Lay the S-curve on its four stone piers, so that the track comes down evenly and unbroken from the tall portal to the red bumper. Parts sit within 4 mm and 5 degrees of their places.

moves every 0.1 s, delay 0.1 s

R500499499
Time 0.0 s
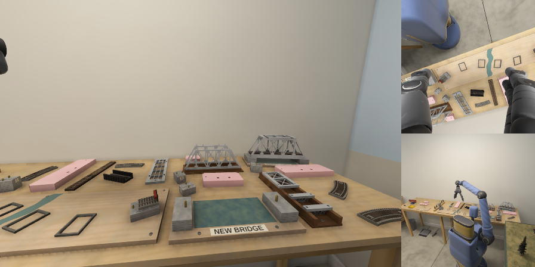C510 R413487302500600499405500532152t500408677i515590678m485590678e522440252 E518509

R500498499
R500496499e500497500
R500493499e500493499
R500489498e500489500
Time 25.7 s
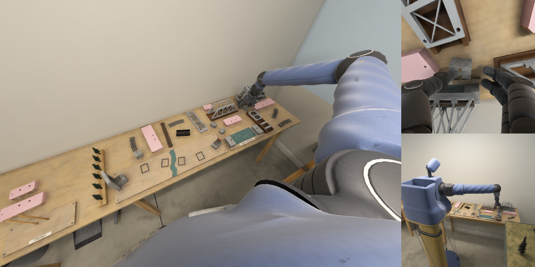C553 R599702479500592538401504490058t500460676i515541678m485541678e638561363 E479552

R500493497500500505500t500491503
R501480497503500505500
R502465496509499505500t500494501e529489475
R504454492514499504500t500501499e538489465
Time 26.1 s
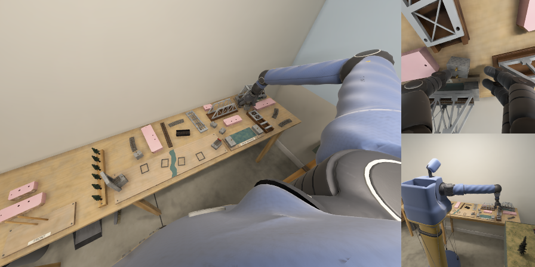C553 R599698477498592539401502490069t500451679i515543678m485543678e642559358 E479552

R509461488515500503500t500504498e535493466
R513477487512500502500t500505498e527500471
R510496491507500501500
R506509496504500501500
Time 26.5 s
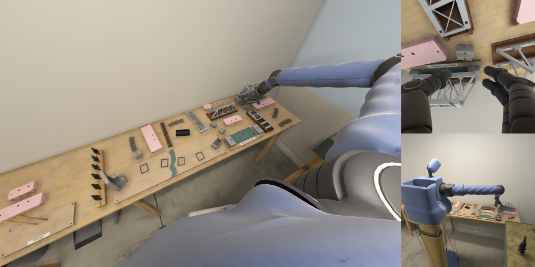C553 R602683474494583556401500489067t500454677i515543678m485543678e657555344 E479552

R501510499
hold
hold
hold
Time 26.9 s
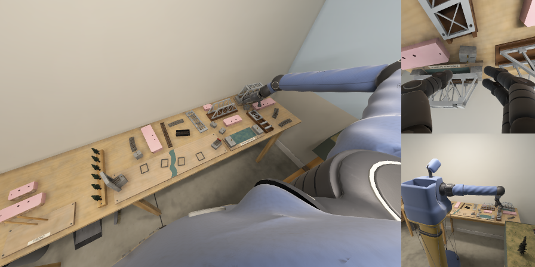C553 R604687473494581559401500489066t500455677i515543678m485543678e658557342 E479552

hold
R499506501
R499515504
R500524507
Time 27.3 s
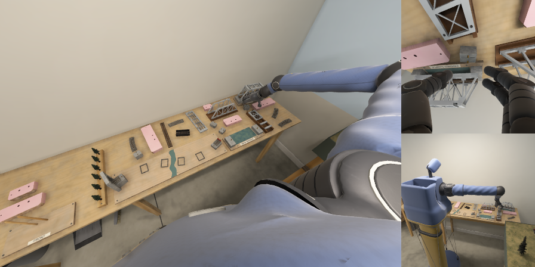C553 R604687474493581559401500489066t500455677i515543678m485543678e658557343 E479552

R501529509
R500529505
R499525501e486512513
R500517498e489507510
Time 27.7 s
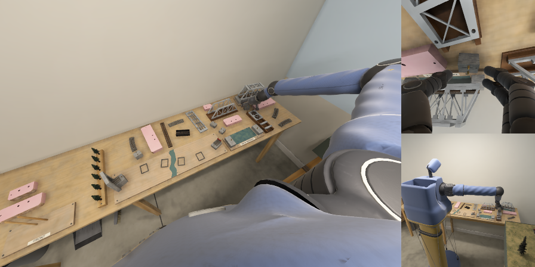C553 R604700477493581558401500489066t500455677i515543678m485543678e652562348 E479552

R500510498e492507507
hold
hold
R499498499
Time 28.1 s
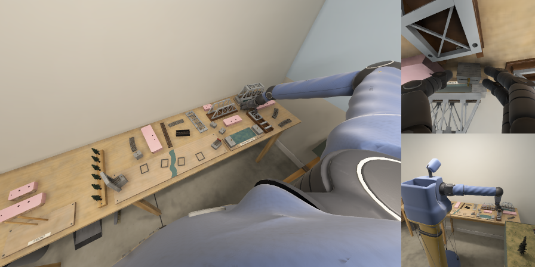C553 R604706477493581559401500489066t500455677i515543678m485543678e650564350 E479552

hold
Rt500504500i500496500m500496500
Rt500512500i500488500m500488500
Rt500512500i500488500m500488500
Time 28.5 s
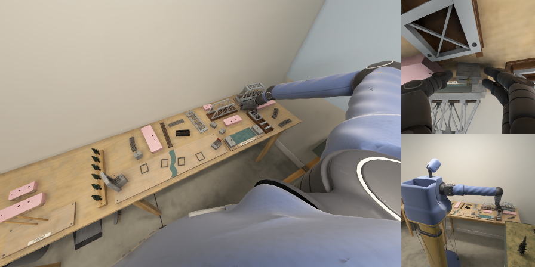C553 R604706477493581559401500489062t500457677i515542678m485542678e650564350 E479552

Rt500503499i500497499m500497499
Rt500512497i500491498m500491498
Rt500521494i500485496m500484496
Rt500528491i500478494m500478494
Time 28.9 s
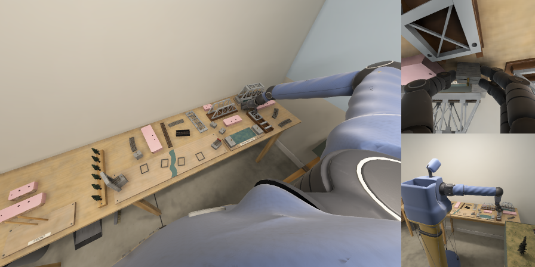C553 R604706477493581559401500489044t500467676i515533678m485533678e650564350 E479552

hold
R500497498t500525491m500479494
R500492498t500523492i500480495m500480495
R499485498t500522493i500482495m500481495
R498473498m500482495
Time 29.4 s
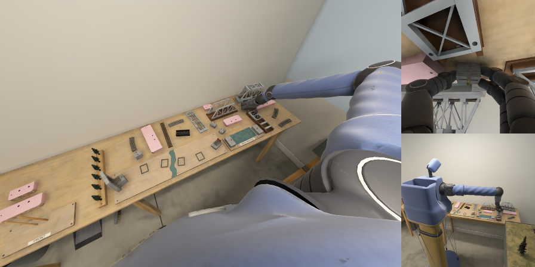C553 R604704477493581559401500489042t500468676i515532678m485532678e651564350 E479552

R496461496t500521493i500483495m500483495
R490451491500499500500t500520494i500484496m500483496e512484488
R483445485e513481487
R472447478499496499500m500484496
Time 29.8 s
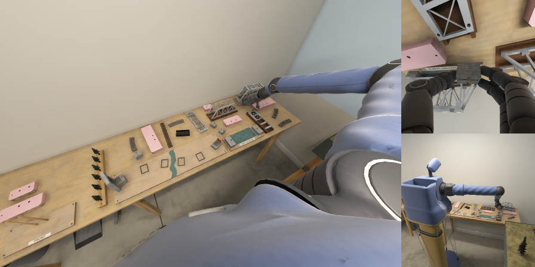C553 R601689474493580559401500489042t500468676i515532678m485532678e656560344 E479552

R464454470498493499500
R458462466498491499500t500519494
R454474462498490499500i500485496
R451482460499489500500t500518494e504497495
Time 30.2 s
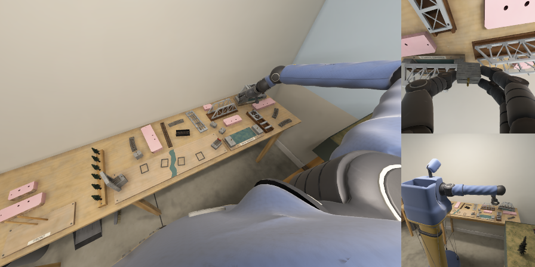C553 R586670462488582557402501479042t500467676i515532678m485532678e662553338 E479552

R450488459500488500500e503498497
R450493458501487500500e501498498
R450496458502487499500
R449497458503487499500
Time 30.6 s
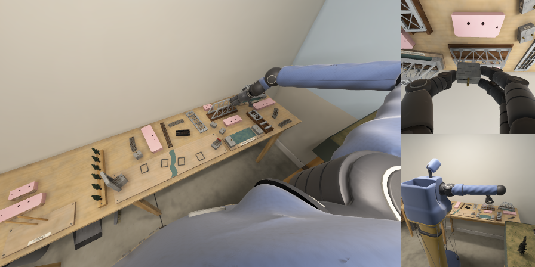C553 R565666445479581555408502462042t500467676i515532678m485532678e663552336 E479552

R450499458503486499500
R451500458503486499500e496501507
R450498458504486498500
R450498458503485497500
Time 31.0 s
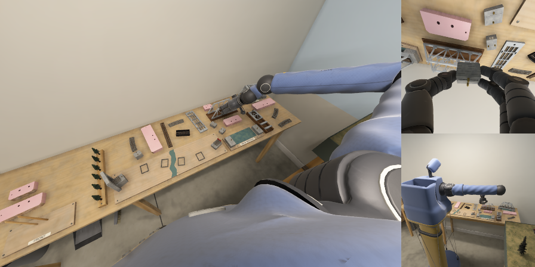C553 R544666428471579554417507445042t500467676i515532678m485532678e662553338 E479552

R451499459502485497500
R451499460502485497500e483499519
R451499459501485497500e481499522
R451498459501485497500e478499523
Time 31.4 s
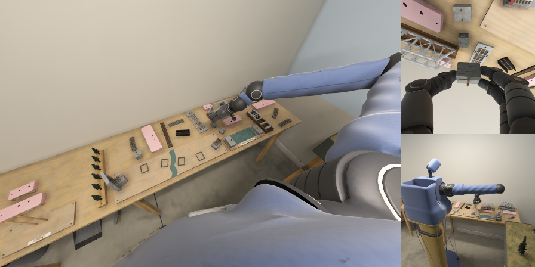C553 R523666411463579550431513429042t500467676i515532678m485532678e655553346 E479552

R452500458501485497500e476501524
R451500459501485498500e473500526
R451501460500485498500e468499527
R451501460499484498500e467500528
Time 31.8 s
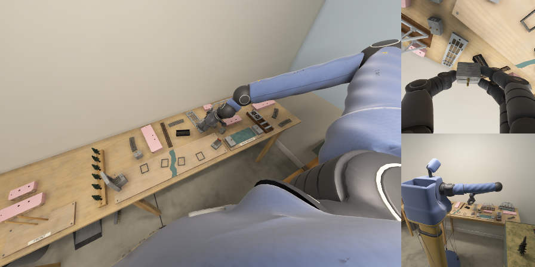C553 R502666394456580542449517416042t500467676i515532678m485532678e643552358 E479552

R451502460497484498500e463501527
R452504460495484499500e463501527
R452505461494484499500e460502525
R452506461494485500500e459504524
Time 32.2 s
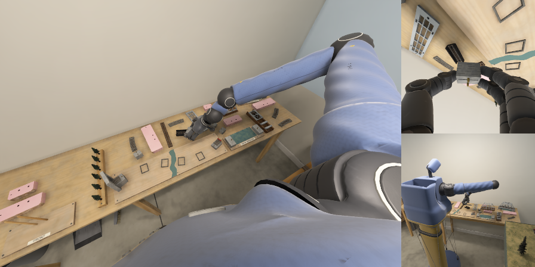C553 R481668377450582527471513405042t500467676i515532678m485532678e626552371 E479552

R452509461494485501500e459508521
R453511461494485502500e460511519
R453514462494486502500
R455520463495488502500
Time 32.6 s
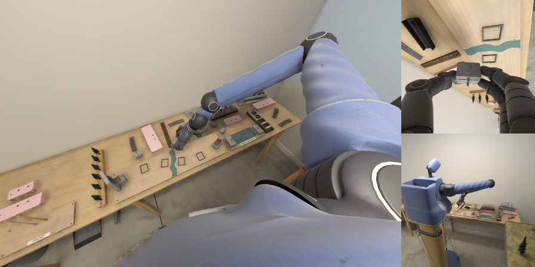C553 R461672360446583508492505400042t500467676i515532678m485532678e606552382 E479552

R457524466496489503500e460527511
R465533472498491503500
R474536479499493503500
R487533487499495503500
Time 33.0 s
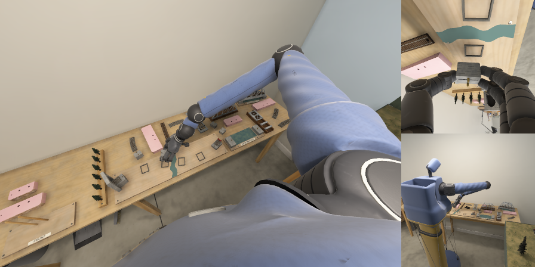C553 R444686346443582496507500400042t500467676i515532678m485532678e587565387 E479552

R496522495
R501512499
R500504500501500500500
Re501499500
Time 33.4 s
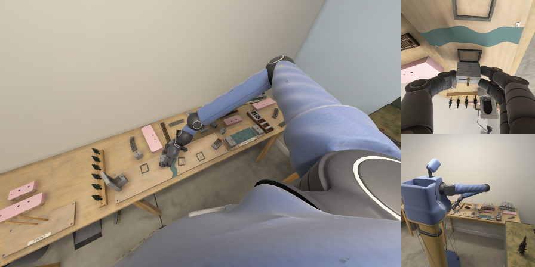C553 R442694344441581493511499401042t500467676i515532678m485532678e584575387 E479552

hold
R500500499
R501504499
R501509498499500500500
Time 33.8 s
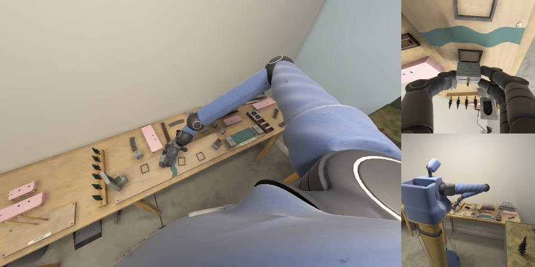C553 R442695344441581494511500401042t500467676i515532678m485532678e584575387 E479552

R500512498
R500513498499499500500e498506499
R500510498e498505499
R499507499
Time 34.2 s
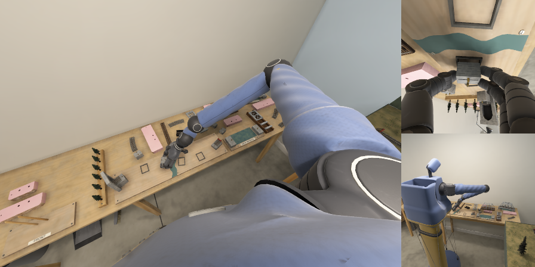C553 R442701344441581492512498401042t500467676i515532678m485532678e583578386 E479552

R499505499
R500503499
R500501498
hold
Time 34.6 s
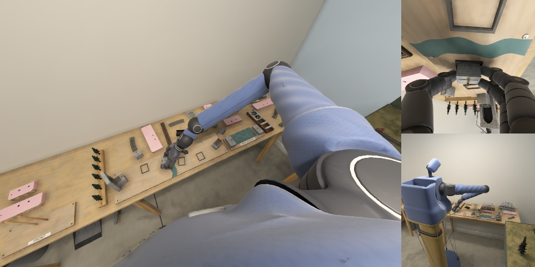C553 R442703344441581492512498401042t500467676i515532678m485532678e583580386 E479552

hold
Rt500510498i500492498m500492498
R499498499t500501500i500499500m500499500
Rt500499500i500501500m500501500
R499498499t500498500i500503500m500503500
R500494499t500497500i500504500m500504500
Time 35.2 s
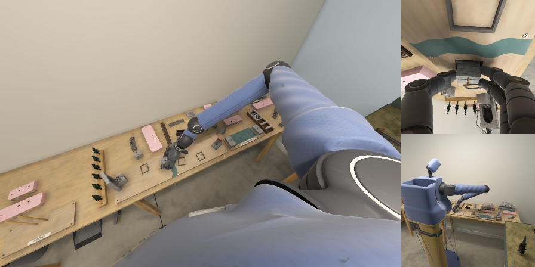C553 R442703344441581492512498401046t500465676i515534678m485534678e583580386 E479552

R500489499t500492500i500508500m500508500
R499479498501503499500t500491500i500508500m500508500
R496469498501506499500e498482503
R488461499502512498500e487477507
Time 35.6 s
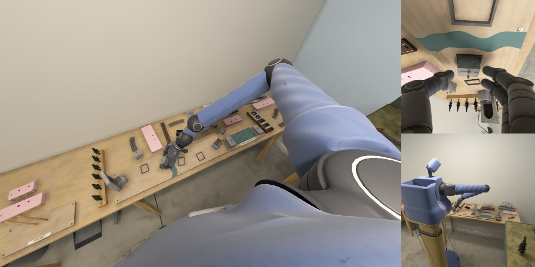C553 R442696344442581494509499400061t500457676i515541678m485541678e584578386 E479552

R479459502502519498500i500502500e473478509
R467466504500523499500t500499500e459485510
R459476506497524501500e450490508
R454486508495525502500
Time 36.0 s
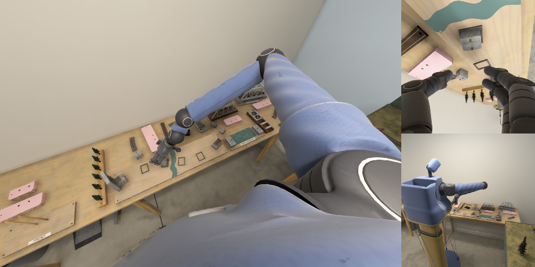C553 R432681346443582510481499402065t500455676i515543678m485543678e572569390 E479552

R453494508495525502500
R454499507498525501500
R455501506502524501500e432526492
R457505505506522501500e431533487
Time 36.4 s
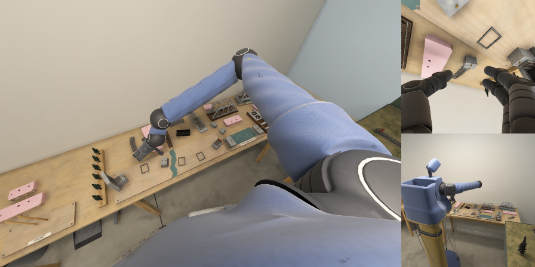C553 R413679351448581526447493415066t500455676i515543678m485543678e547570391 E479552

R461509504508519501500
R472511503507513500500
R485513501505507500500
R496509500503503500500
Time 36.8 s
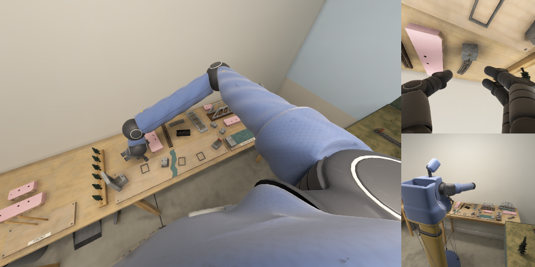C553 R399683354455577544429499429066t500455676i515544678m485543678e521581386 E479552

hold
R500499499
R499500498
hold
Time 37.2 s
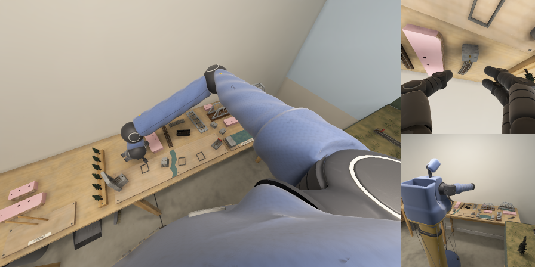C553 R399685354455577546428500431066t500455676i515544678m485543678e517583385 E479552

hold
hold
hold
R499500499
hold
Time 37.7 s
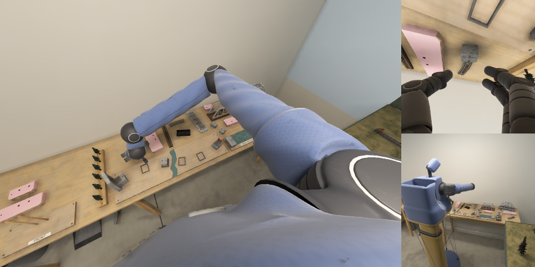C553 R399685354455577546428500431066t500455676i515544678m485543678e517583385 E479552

R499499498
hold
R499502499
R496510501
R493518504500501500500e500509498
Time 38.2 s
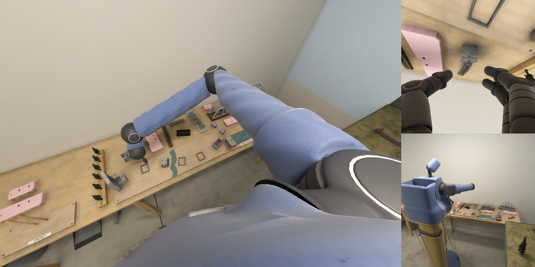C553 R398686354455577546428500431066t500455676i515544678m485543678e517584385 E479552

R491526506e499511497
R492530505e500511497
R495529502e501511497
R498524499e501509498
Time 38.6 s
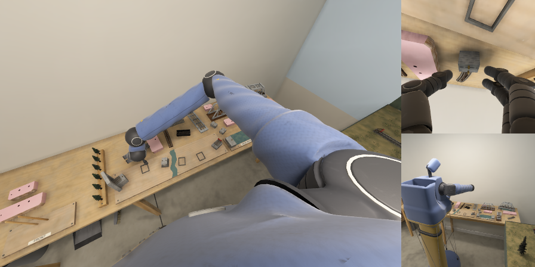C553 R395698357456577547427500431066t500455676i515544678m485543678e516589383 E479552

R500516498e502505500
R501508498
R500503499
hold
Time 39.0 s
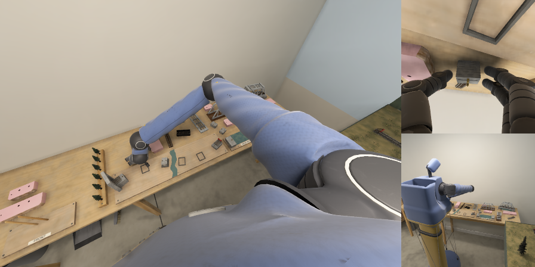C553 R395705357456577547427500431066t500455676i515544678m485543678e516592382 E479552

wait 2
Rt500507500i500493500m500492500
Rt500512500i500488500m500488500
Rt500512500i500488500m500488500
Rt500503500i500498500m500498500
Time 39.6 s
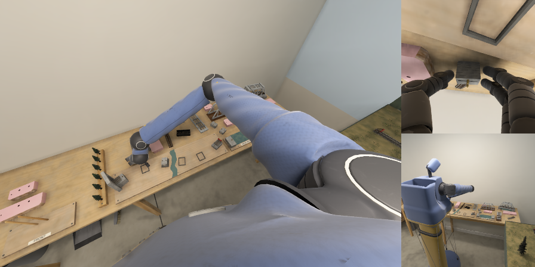C553 R395705357456577547427500431055t500461677i515538678m485537678e516592382 E479552

Rt500511497i500492498m500491498
Rt500521493i500485496m500483495
Rt500527490i500479494m500478493
Rt500524492i500481495m500480494
R500495499t500524492i500480495m500479494
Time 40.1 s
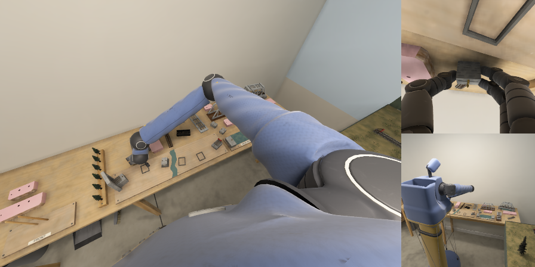C553 R395705357456577547427500431042t500468676i515532678m485532678e516592382 E479552

R500489499t500523493i500481495
R500484498499497499500i500482495m500480495
R500480497497491498500t500522493m500481495
R502477495496484497500i500483495m500482495e518465513
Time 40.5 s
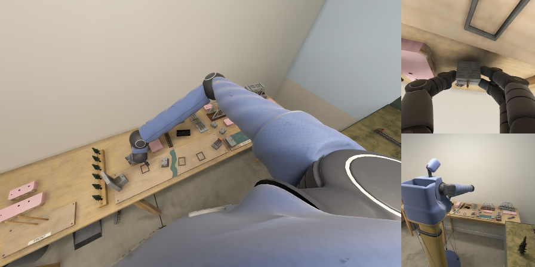C553 R395701357455577545429500430042t500467676i515532678m485532678e517590383 E479552

R505477492495476496500t500521494e526458515
R507480487496471496500i500484496
R509486485498469497500t500520494m500483495
R509491482499468498500
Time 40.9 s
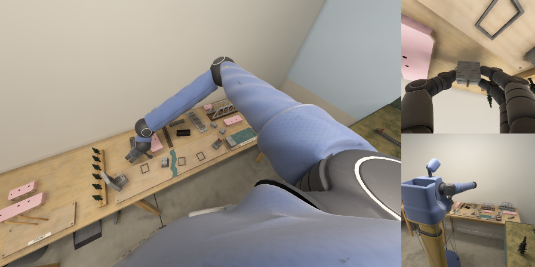C553 R397693353449582526454499411042t500467676i515532678m485532678e526575388 E479552

R510495481501468499500i500485496e523484505
R510497481501468501500e521486504
R510499481501468502500e520492503
R510501481500469504500e521496503
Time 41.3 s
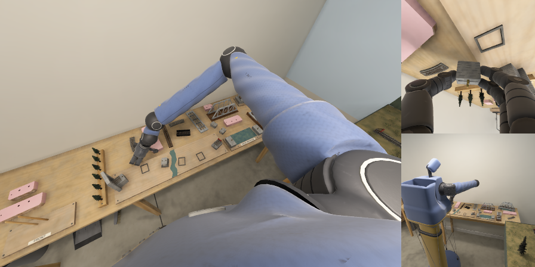C553 R401691345444583501498500400042t500467676i515532678m485532678e535567391 E479552

R510504481498472506500e520502502
R509507484497477506500t500519494m500484495e514508500
R506512489497484505500e511511500
R502510494498491503500
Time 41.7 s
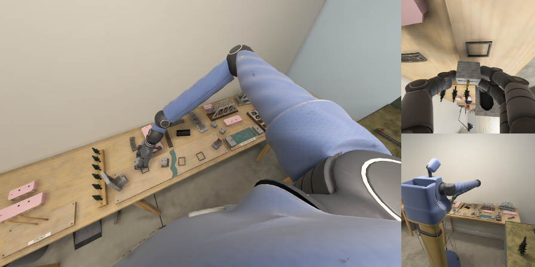C553 R405693337443579477537500407042t500467676i515532678m485532678e542567391 E479552

R500505497
hold
hold
hold
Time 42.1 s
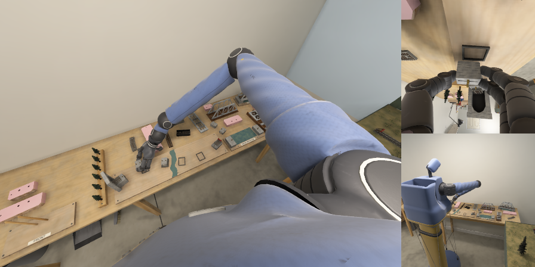C553 R406696336442577471544500410042t500467676i515532678m485532678e543569391 E479552

R504503498
R508507497
R511509497501500499500
R511509497
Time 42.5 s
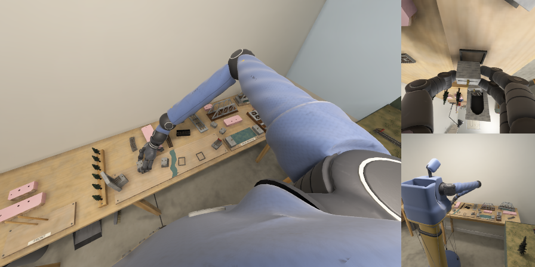C553 R408698335443577471544500410042t500467676i515532678m485532678e544570391 E479552

R507507497500500499500
R503505498
R499504499
R499504498
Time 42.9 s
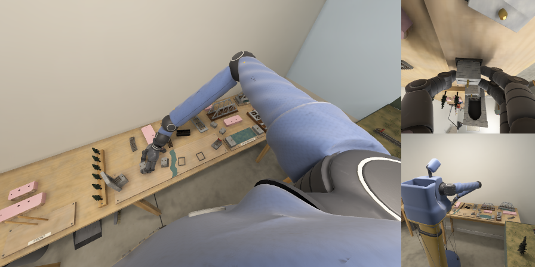C553 R411701335444577472544499410042t500467676i515532678m485532678e545572391 E479552

R499502498
R500500499
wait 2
Rt500515496i500488497m500488497
R499499499t500505499i500496499m500496499
Rt500499500i500501500m500501500
R499498499t500498500i500502500m500502500
R500494499t500497500i500503500m500503500
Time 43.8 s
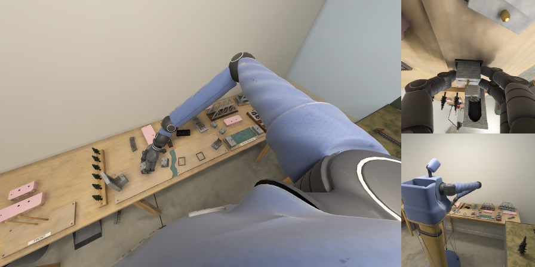C553 R411702335444577472544499410044t500466676i515533678m485533678e545573391 E479552

R500488499t500496500i500504500m500504500
R502476500500502498500t500490500i500509500m500509500e502482502
R506466502499506496500t500492500e506473503
R516463511499511494500e515467503
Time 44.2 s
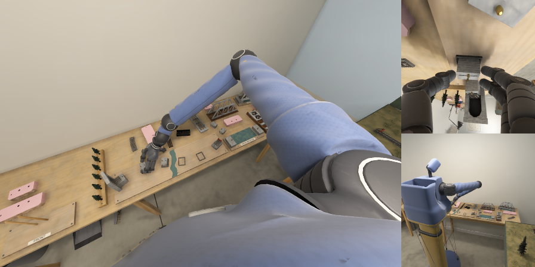C553 R411697335444578472543499410054t500461676i515538678m485538678e546569391 E479552

R528465520500517492500e527465503
R536471526502521493500e534471501
R539479528503524495500e537479499
R540486528503526497500e540489498
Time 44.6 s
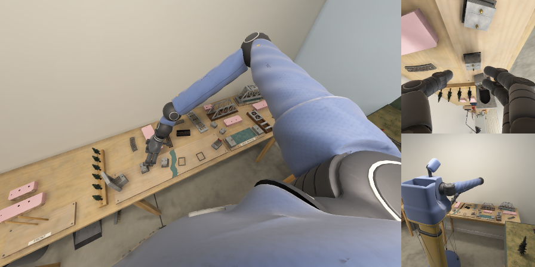C553 R422683344446583485521496402065t500456676i515543678m485543678e557556392 E479552

R539488528502527500500e544495496
R539493528501527503500e550504494
R539495528499527505500e554509491
R539495527497527506500
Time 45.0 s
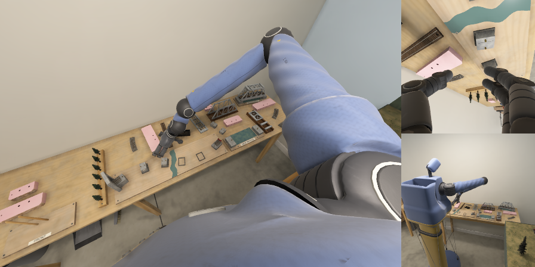C553 R439678357445583509482499402065t500456676i515543678m485543678e575553391 E479552

R538496527495527507500
R536497527492526506500e552509485
R536498528490525506500e548504483
R536498528490525506500e546503482
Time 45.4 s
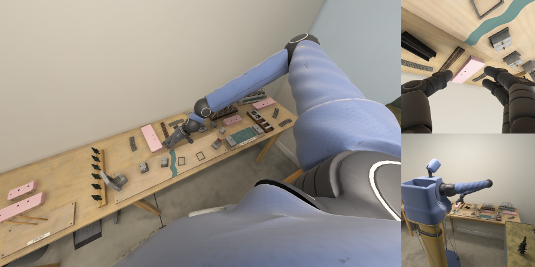C553 R456676370445580524446488417065t500456676i515543678m485543678e597557385 E479552

R537500527490526506500e544504482
R536498528490526506500e540502482
R536499527489525506500e536500481
R536499528489525504500
